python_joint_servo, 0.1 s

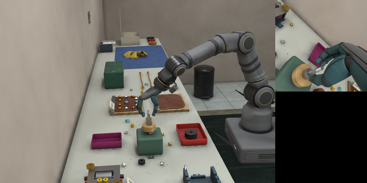R joints -14 17 13 89 -30 44 45, 544 182 162, 0 0 -100, 100 -5 0, 27, tips 13 19 105, 21 57 105, 6 58 105. Torso joints 458. Base. Camera 530 1331 691, 4 -93 -35, -100 -3 -4
arm.servo_j([-0.240, 0.297, 0.234, 1.554, -0.525, 0.776, 0.780])
arm.gripper.move(0.027)
arm.move_thumb(0.013, 0.019, 0.105)
arm.move_index(0.021, 0.057, 0.105)
arm.move_middle(0.006, 0.058, 0.105)
torso.move(0.458)
base.move(0.000, 0.000, 0.000)

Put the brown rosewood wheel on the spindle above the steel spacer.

arm.servo_j([-0.184, 0.263, 0.236, 1.547, -0.463, 0.791, 0.685])
arm.gripper.move(0.054)
arm.move_thumb(0.013, 0.004, 0.105)
arm.move_index(0.020, 0.073, 0.105)
arm.move_middle(0.006, 0.074, 0.105)
